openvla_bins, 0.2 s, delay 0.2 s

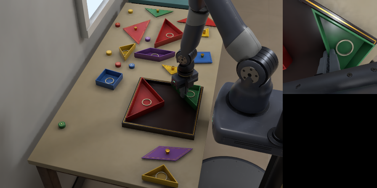R 190 2 1511, 4 72 69, 86 -37 34, 3. Base. Camera 1075, -2 -73 -68

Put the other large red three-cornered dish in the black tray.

128 126 127 128 128 128 35 128 128 128
